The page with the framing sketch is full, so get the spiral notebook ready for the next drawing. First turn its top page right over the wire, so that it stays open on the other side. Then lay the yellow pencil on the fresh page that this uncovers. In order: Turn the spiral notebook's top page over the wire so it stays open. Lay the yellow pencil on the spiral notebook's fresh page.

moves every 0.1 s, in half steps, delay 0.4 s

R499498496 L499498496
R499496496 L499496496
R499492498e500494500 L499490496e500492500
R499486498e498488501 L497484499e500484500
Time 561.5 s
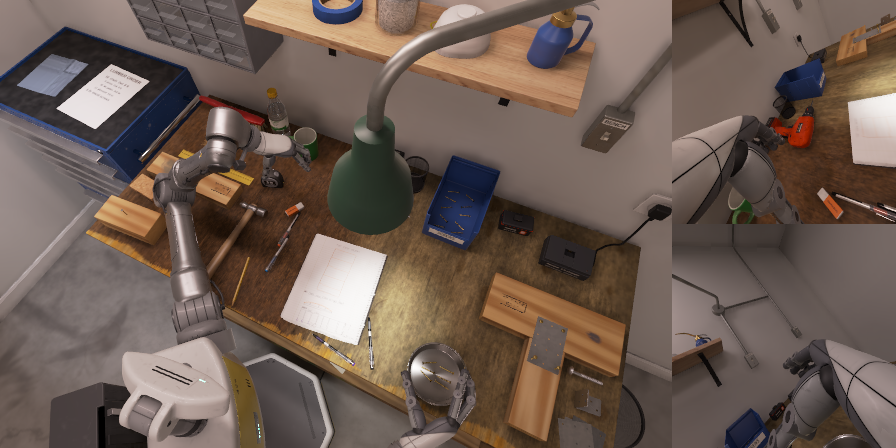C561 R540707274511514599594467494104t509490633i525612635m507613635r489613631e523769165 L453710408500600500405500467104t509510633i525388635m507387635r489387631e368723402

R497478497e498482501 L497476499e500478500
R497472497e498474501 L499472496e500472500
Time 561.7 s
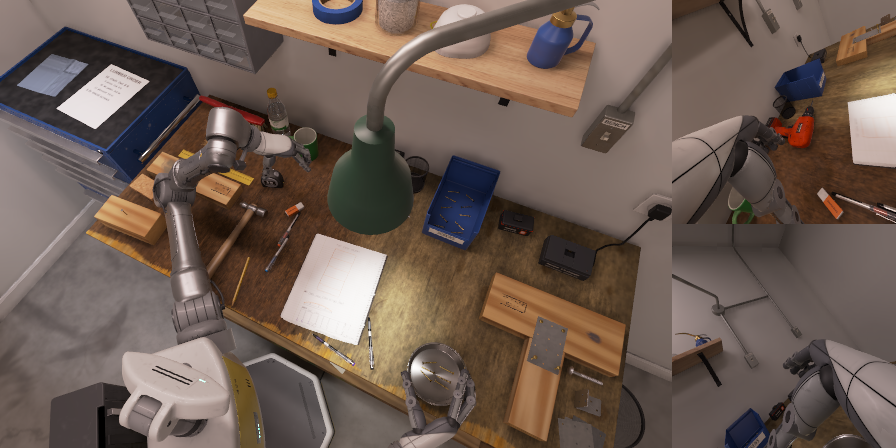C561 R540707274511514598594467494104t509490633i525612635m507613635r489613631e523769164 L453710408500600500405500467104t509510633i525388635m507387635r489387631e368723402

R499464496e500466500 L499464496e500464500
R499458498e500460500 L499458496e500458500
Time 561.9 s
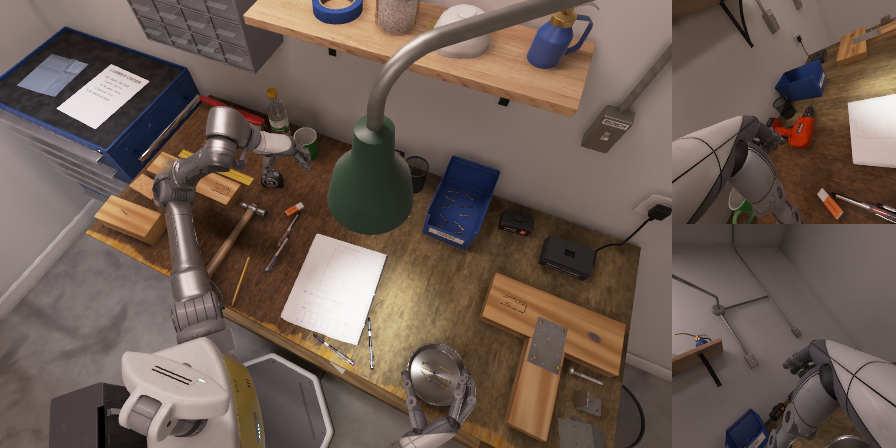C561 R540706274511514598594467494104t509490633i525612635m507613635r489613631e523769164 L453710408500600500405500467104t509510633i525388635m507387635r489387631e368722402

R499452496e501456502 L499452496e502454499
R499448496e503450503 L499446498e503448501
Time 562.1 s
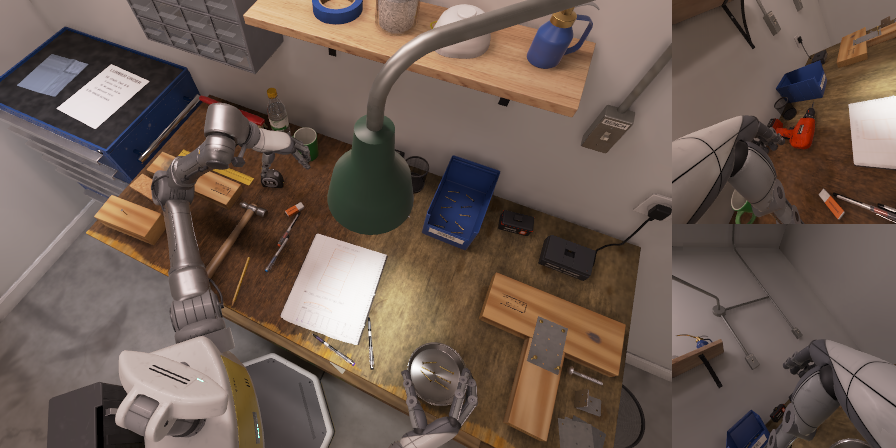C561 R540703274511514598594467494104t509490633i525612635m507613635r489613631e523767164 L453707408500600500405500467104t509510633i525388635m507387635r489387631e368720402

R499448496e505450502 L497446499e503448501
R499450498e503454503 L499448496e502452499
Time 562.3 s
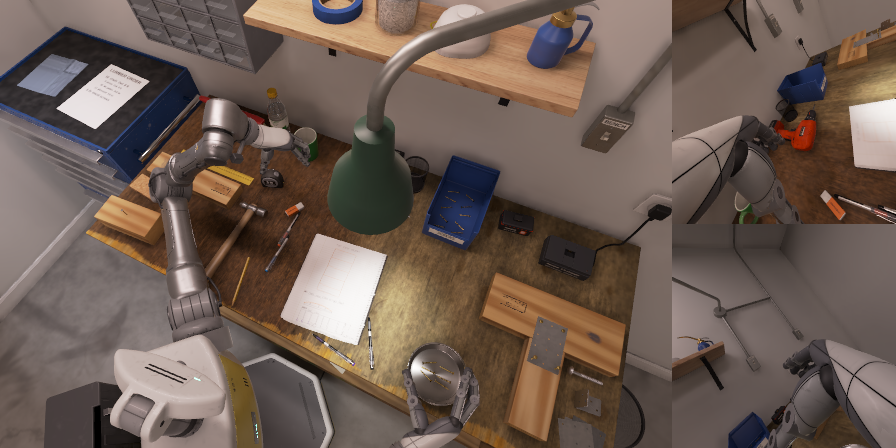C561 R540701274511514598594467494104t509490633i525612635m507613635r489613631e523763164 L453704408500600500405500467104t509510633i525388635m507387635r489387631e368717402

R497452499e501454502 L499452496e502452499
R497454497e498456501 L499454496e500454500
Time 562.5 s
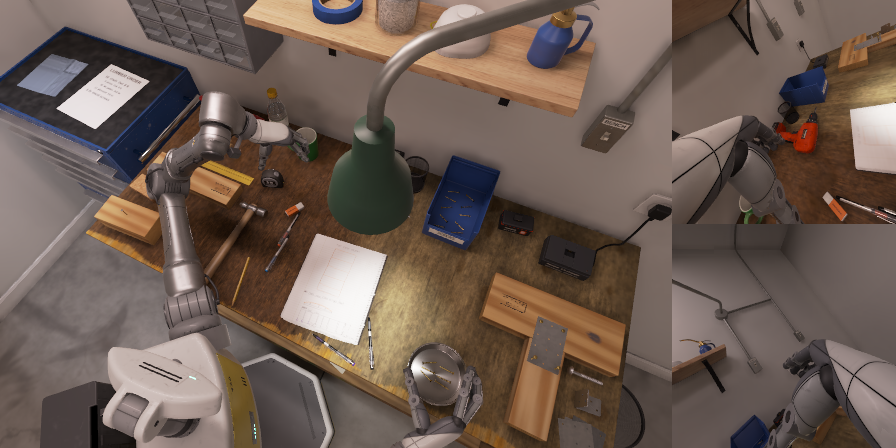C561 R540694274511514598594467494104t509490633i525612635m507613635r489613631e523758165 L453698408500600500405500467104t509510633i525388635m507387635r489387631e368712402

R497454497e500456500 L497452497e500454500
R499456496e500458500 L499454496e500456500
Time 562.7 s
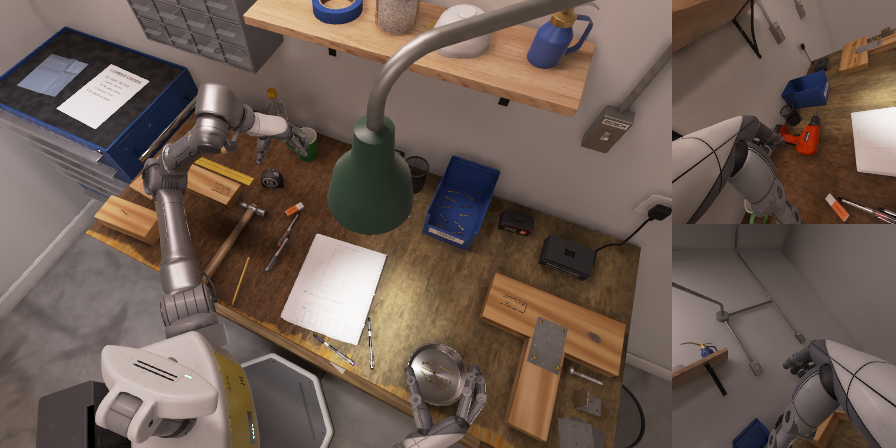C561 R540689274511514598594467494104t509490633i525612635m507613635r489613631e523753165 L453692408500600500405500467104t509510633i525388635m507387635r489387631e368707402

R499456498e500458500 L499456498e500456500
R499454496e500458500 L499454498e500454500
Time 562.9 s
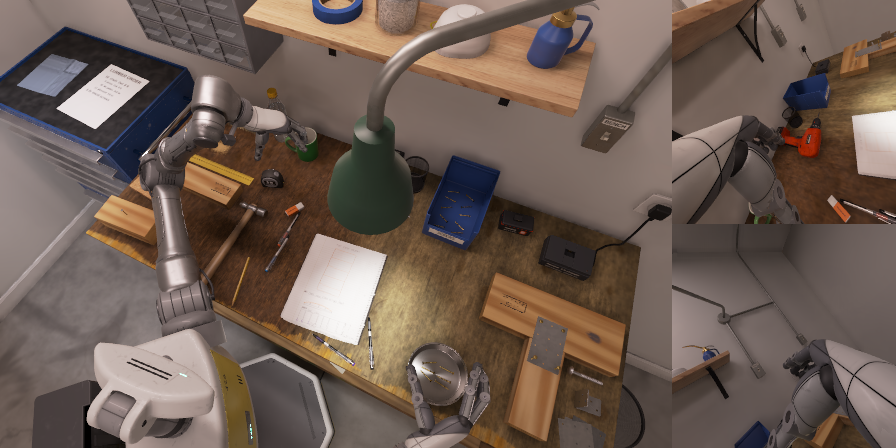C561 R540684274511514598594467494104t509490633i525612635m507613635r489613631e524748165 L453688408500600500405500467104t509510633i525388635m507387635r489387631e369702402

R499456496e498458501 L497454497e500456500
R499456496e500458500 L497454497e500456500
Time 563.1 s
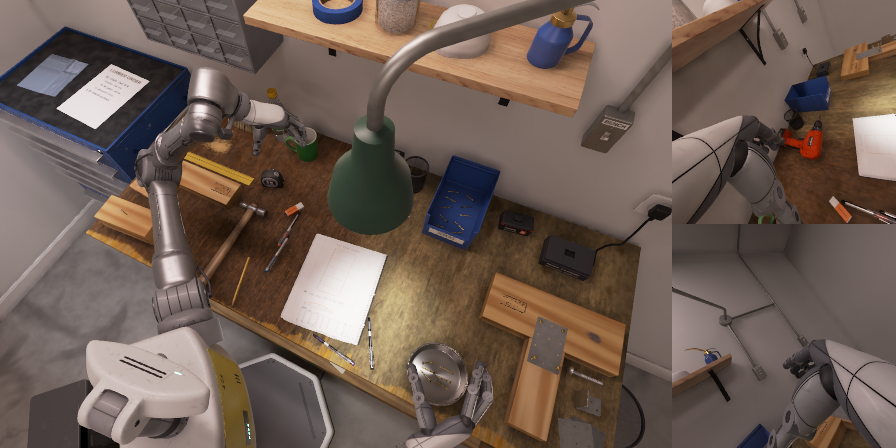C561 R540679274511514598594467494104t509490633i525612635m507613635r489613631e524743165 L453683408500600500405500467104t509510633i525388635m507387635r489387631e368697402

R499458496e498462501 L499458496e500458500
R497456497e500458500 L499456496e500456500
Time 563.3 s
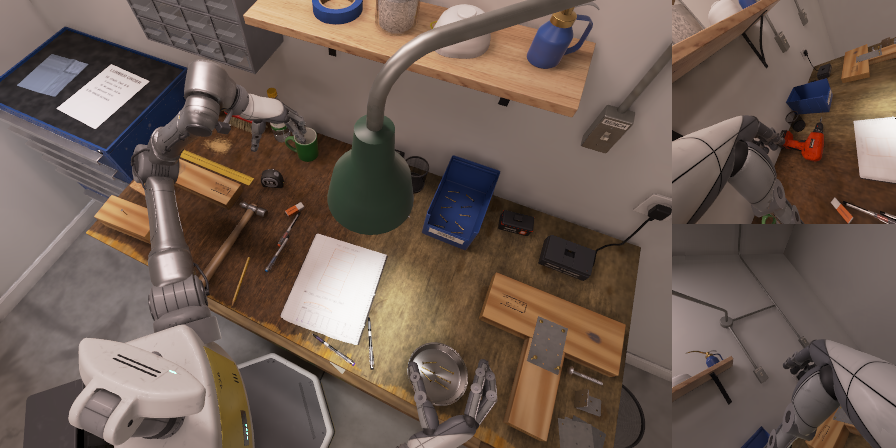C561 R540675274511514598594467494104t509490633i525612635m507613635r489613631e524739165 L453678408500600500405500467104t509510633i525388635m507387635r489387631e368693402

R497456499e500458500 L499456496e500456500
R499454498e501456502 L499452496e500452500
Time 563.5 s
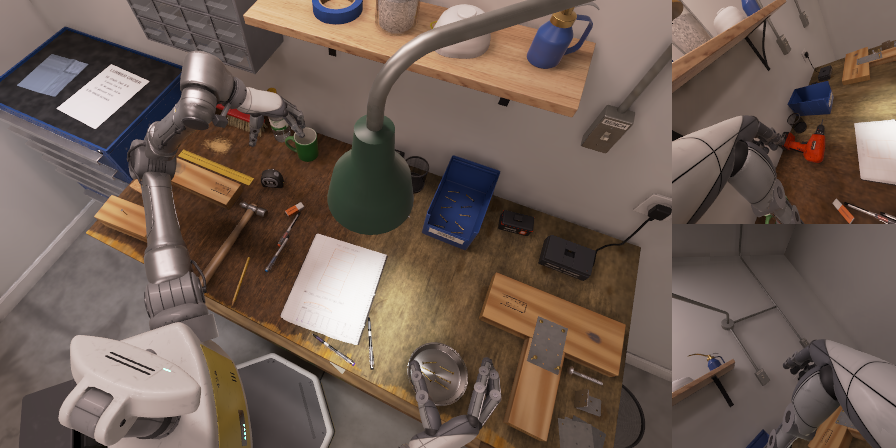C561 R540670274511514598594467494104t509490633i525612635m507613635r489613631e524734165 L453674408500600500405500467104t509510633i525388635m507387635r489387631e368688402

R499454496e500458500 L499454496e500454500
R499456496e498460501 L499454496e500456500
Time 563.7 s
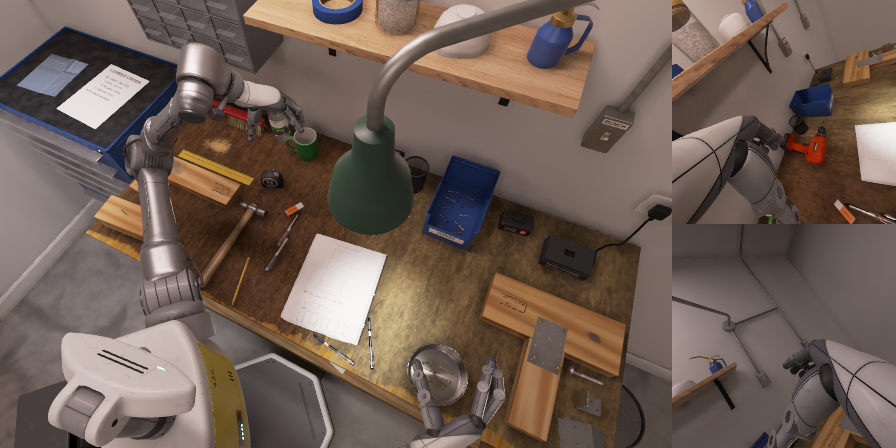C561 R540666274511514598594467494104t509490633i525612635m507613635r489613631e524730165 L453670408500600500405500467104t509510633i525388635m507387635r489387631e368684402

R497454497e500456500 L499454496e500454500
R497454497e500458500 L497454499e500454500
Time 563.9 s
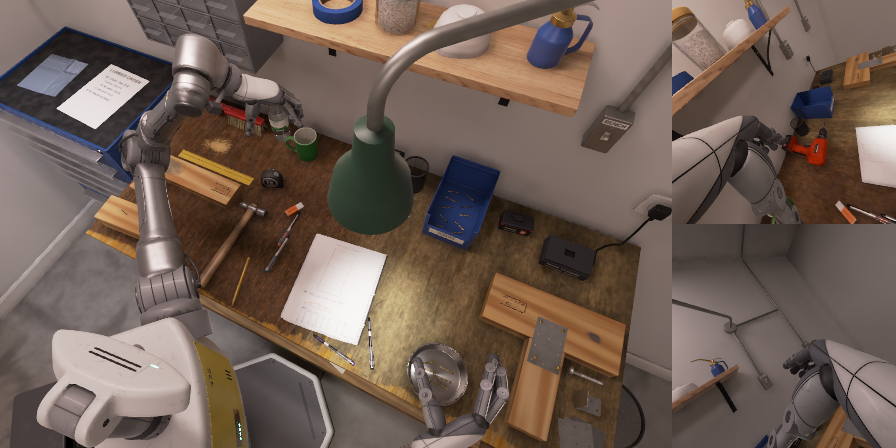C561 R540661274511514598594467494104t509490633i525612635m507613635r489613631e524725165 L453665408500600500405500467104t509510633i525388635m507387635r489387631e368679402

R499456496e497460499 L497456499e500456500
R499456496e497458499 L499454496e500454500
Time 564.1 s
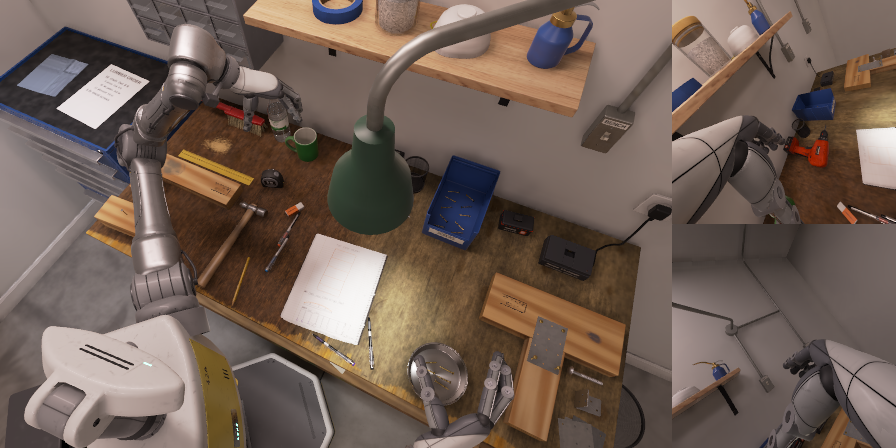C561 R540657274511514598594467494104t509490633i525612635m507613635r489613631e524721165 L453660408500600500405500467104t509510633i525388635m507387635r489387631e368674402

R499454496e500456500 L499452496e502452499
R499454496e500458500 L499454496e502454499
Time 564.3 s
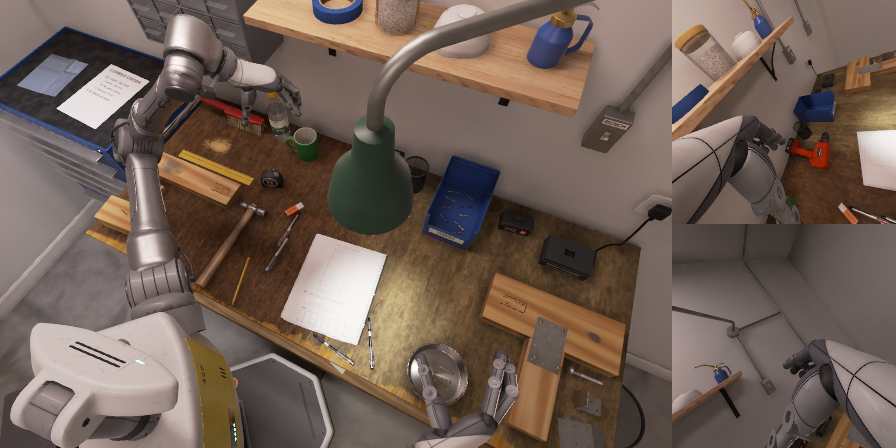C561 R540652274511514598594467494104t509490633i525612635m507613635r489613631e524716165 L453656408500600500405500467104t509510633i525388635m507387635r489387631e368670402

R499454496e500458500 L499454496e500456500
R497456497e500458500 L499454496e500454500
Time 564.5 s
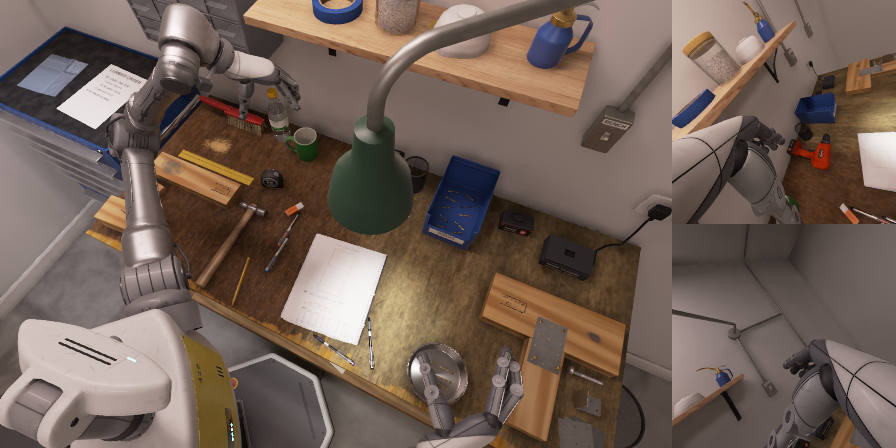C561 R540648274511514598594467494104t509490633i525612635m507613635r489613631e524712165 L453651408500600500405500467104t509510633i525388635m507387635r489387631e368665402

R497456497e500458500 L497452497e500454500
R499456496e500458500 L497454497e500456500
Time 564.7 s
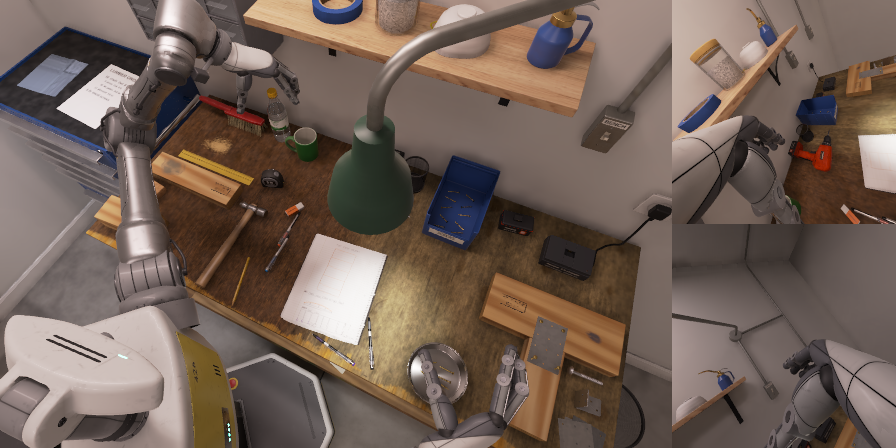C561 R540644274511514598594467494104t509490633i525612635m507613635r489613631e524707165 L453648408500600500405500467104t509510633i525388635m507387635r489387631e368660402

R499456496e500458500 L499456496e500456500
R499454496e501458502 L499456496e500456500
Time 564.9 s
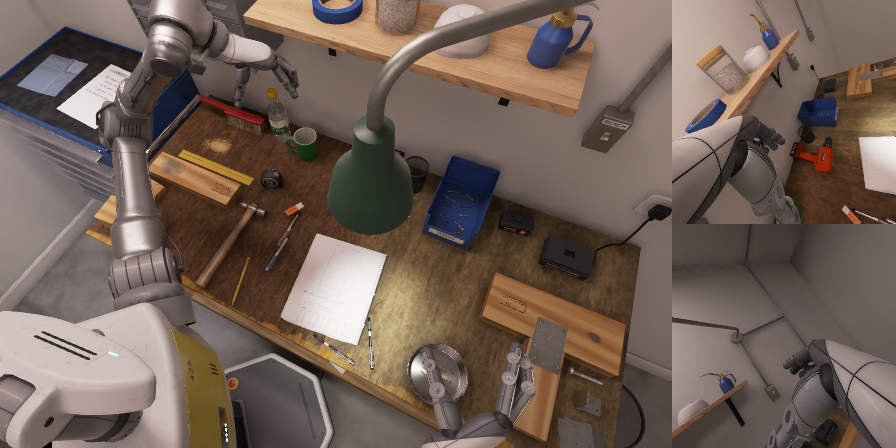C561 R540639274511514598594467494104t509490633i525612635m507613635r489613631e524702165 L453643408500600500405500467104t509510633i525388635m507387635r489387631e368656402

R499454496e501458502 L499454496e502454499
R499456496e500458500 L499454496e502456499
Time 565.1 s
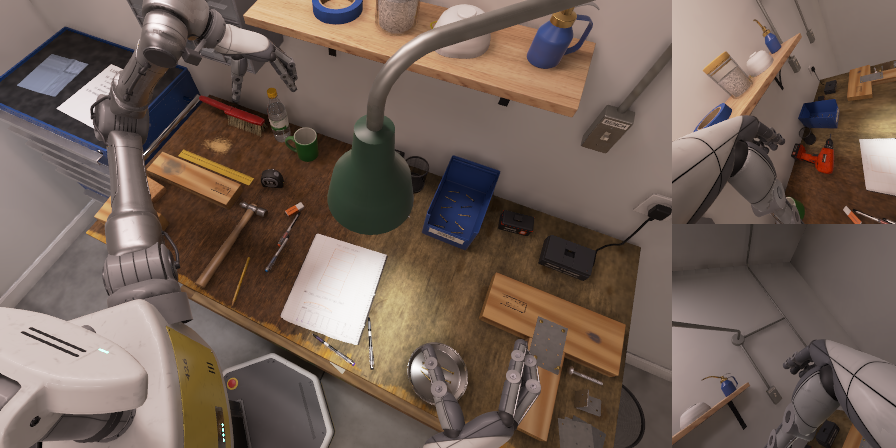C561 R540635274511514598594467494104t509490633i525612635m507613635r489613631e524698165 L453638408500600500405500467104t509510633i525388635m507387635r489387631e368651402

R497458497e498460501 L499458496e500458500
R497458497e498460501 L497456497e500456500
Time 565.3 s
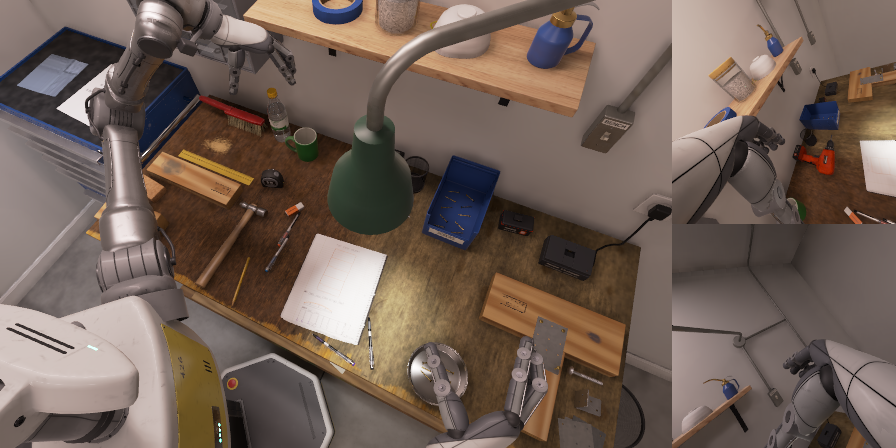C561 R540630274511514598594467494104t509490633i525612635m507613635r489613631e524693165 L453634408500600500405500467104t509510633i525388635m507387635r489387631e368647402

R499456496e500458500 L497454497e500454500
R499458496e500460500 L498456494e500456500
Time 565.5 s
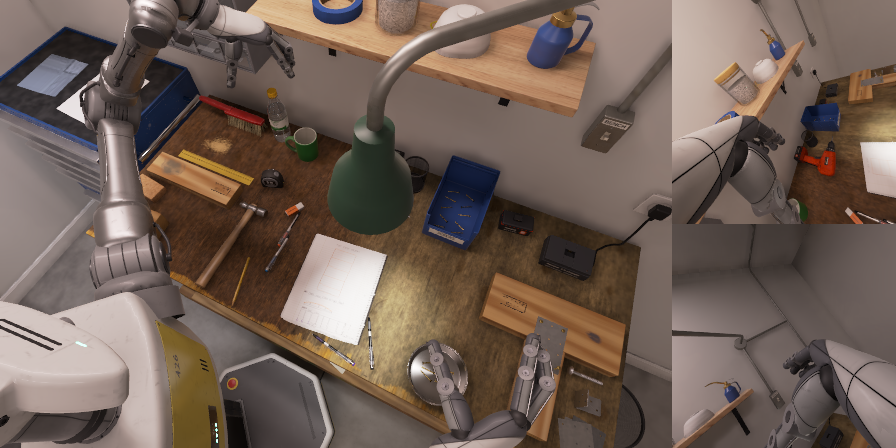C561 R540626274511514598594467494104t509490633i525612635m507613635r489613631e524689165 L453629408500600500405500467104t509510633i525388635m507387635r489387631e368642402

R499462496e497464499 L498462494e500462500
R499468496e493470498 L499468496e498466501
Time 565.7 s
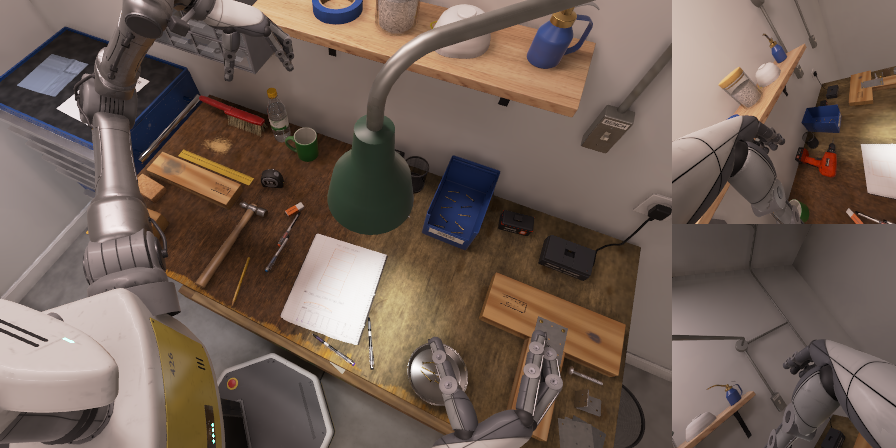C561 R540621274511514598594467494104t509490633i525612635m507613635r489613631e524684165 L453625408500600500405500467104t509510633i525388635m507387635r489387631e368638402

R497476497e493476498 L499474496e498472501
R497482497e497484499 L499482496e500480500
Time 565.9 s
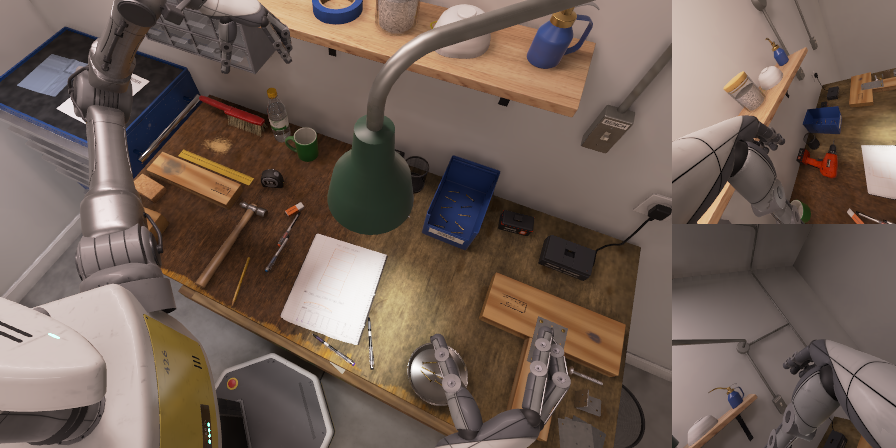C561 R540616274511514598594467494104t509490633i525612635m507613635r489613631e524680165 L453619408500600500405500467104t509510633i525388635m507387635r489387631e368633402

R499490496e500492500 L497488497e500488500
hold
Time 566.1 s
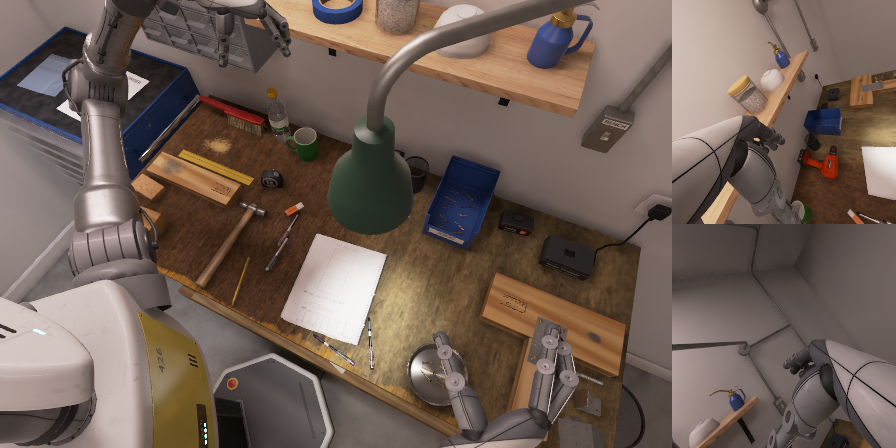C561 R540613274511514598594467494104t509490633i525612635m507613635r489613631e523676165 L453617408500600500405500467104t509510633i525388635m507387635r489387631e368630402

R499496496 L499496496
hold
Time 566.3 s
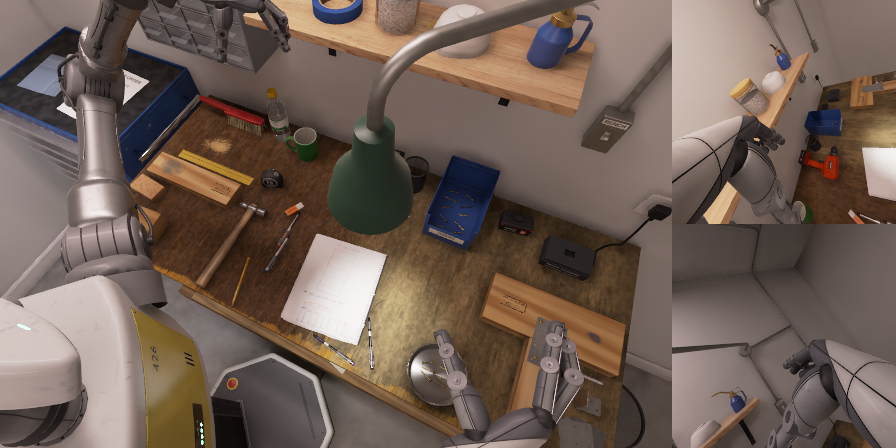C561 R540610274511514598594467495104t509490633i525612635m507613635r489613631e523673164 L453614408500600500405500467104t509510633i525388635m507387635r489387631e368627402

hold
hold
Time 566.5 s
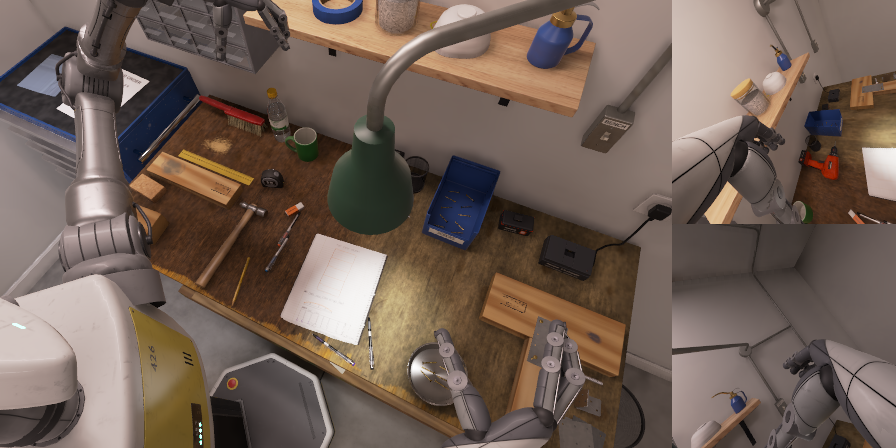C561 R540610274511514598594467494104t509490633i525612635m507613635r489613631e522672164 L453613408500600500405500467104t509510633i525388635m507387635r489387631e368626402

hold
Li498500500m499513501r500507501
Li495500500m498546486r499535497
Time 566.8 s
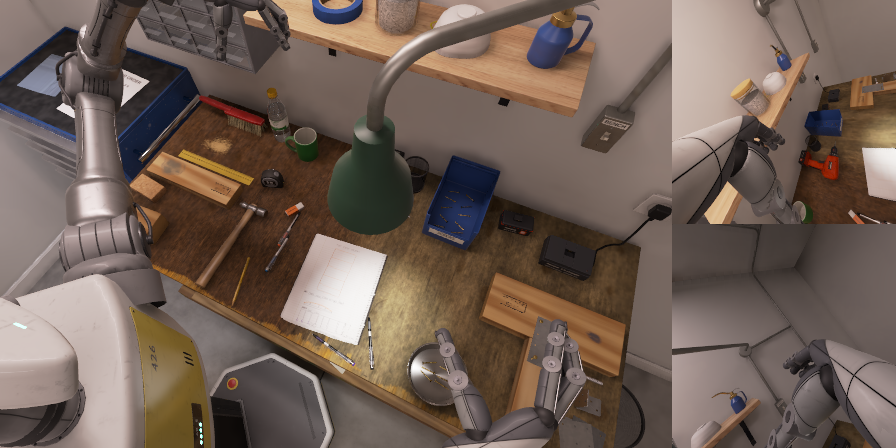C561 R540609274511514598594467494104t509490633i525612635m507613635r489613631e523672164 L453613408500600500405500467104t509510633i525388635m507387635r489387631e368626402

Li493500500m499557464r499564471
Li494500500m501545452r500556448
Lm501520465r500529447
Lm501506484r501506473
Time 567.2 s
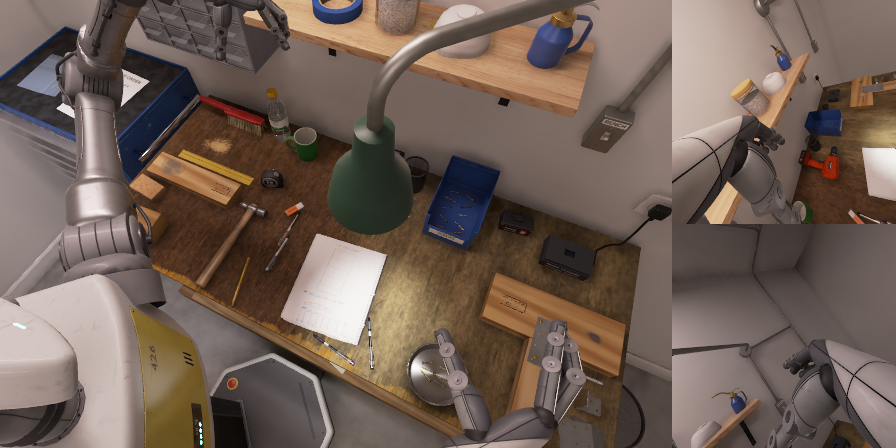C561 R540609274511514598594467494104t509490633i525612635m507613635r489613631e523672164 L453613408500600500405500467104t509510633i524387635m506391636r489389632e368626402

Lm501502493r501501493
Lm501500495r501500496
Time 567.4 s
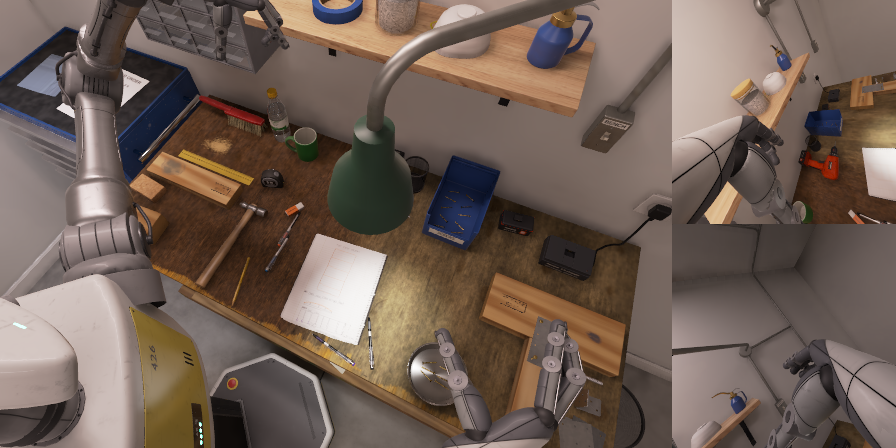C561 R540609274511514598594467494104t509490633i525612635m507613635r489613631e523672164 L453613408500600500405500467083t509510633i520387635m505434620r489428625e368626402

Lm500500496
hold
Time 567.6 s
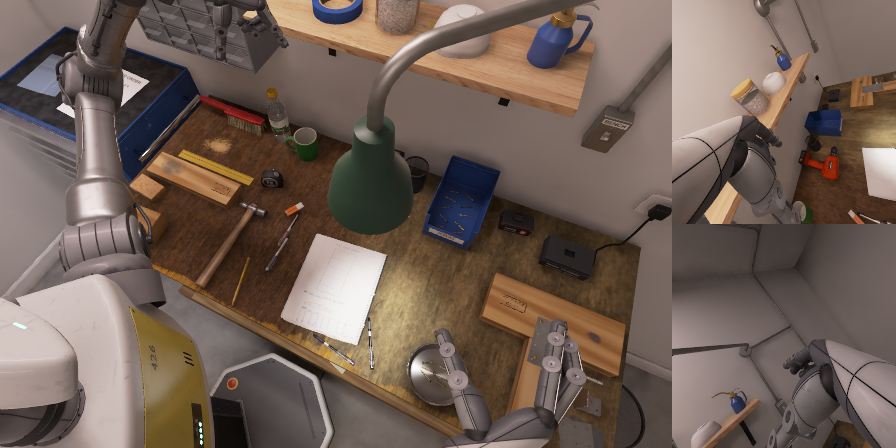C561 R540609274511514598594467494104t509490633i525612635m507613635r489613631e523672164 L453613408500600500405500467074t509510633i517388634m506452589r488456582e368626402

hold
L499500496t500498501i499502501
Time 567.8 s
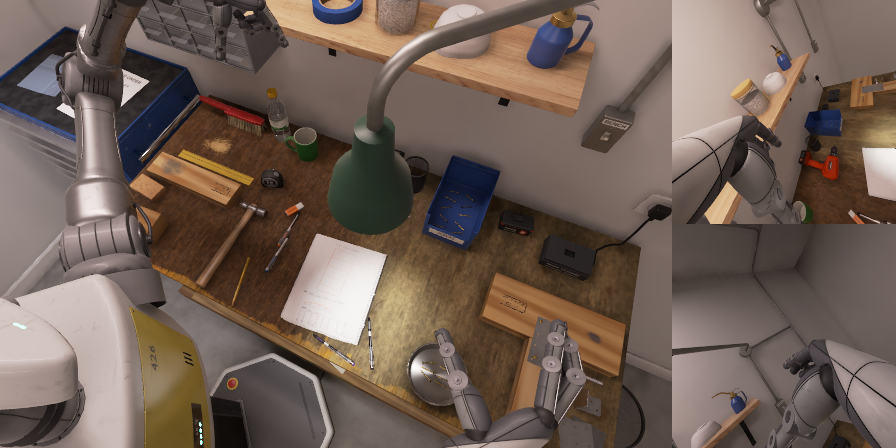C561 R540609274511514598594467494104t509490633i525612635m507613635r489613631e523672164 L453613408500600500405500467073t509510633i517388634m506453585r489457575e368626402

L503516503502492499500t501494501i500508501
L508538512502482499500t502491501i500512501
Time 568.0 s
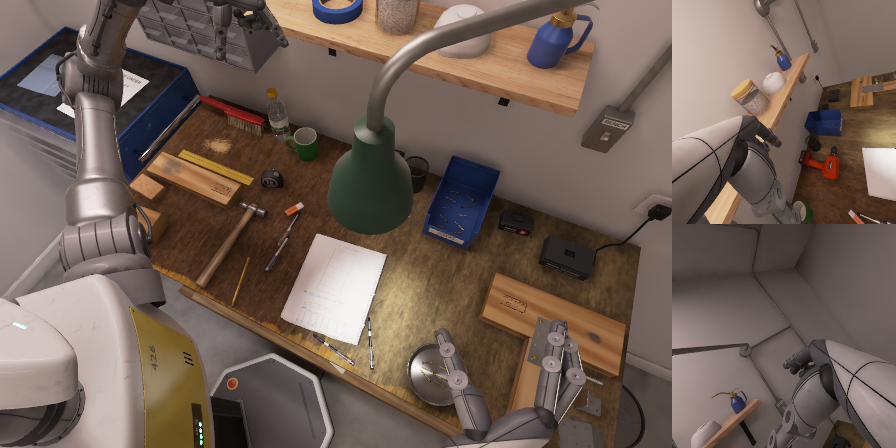C561 R540609274511514598594467494104t509490633i525612635m507613635r489613631e523672164 L453613408500600500405500467073t509510633i517388634m507453581r489457572e368626402

L514564523502472499500t502490500i500512500
L519584529504466499500i500510499
L521598531506464498500i500510495
